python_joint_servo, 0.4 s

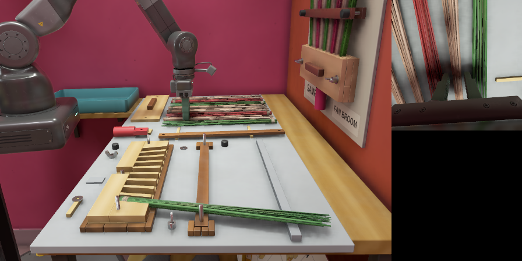R joints -13 52 96 0 32 24, 519 41 37, 0 0 -100, -19 -98 0, 28. Torso joints 508. Base. Camera 406 -969 349, 13 93 -34, 99 -15 -4
arm.servo_j([-0.232, 0.905, 1.679, -0.002, 0.557, 0.427])
arm.gripper.move(0.028)
torso.move(0.508)
base.move(0.000, 0.000, 0.000)

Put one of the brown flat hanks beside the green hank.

arm.servo_j([-0.230, 0.893, 1.681, -0.002, 0.567, 0.425])
arm.gripper.move(0.000)
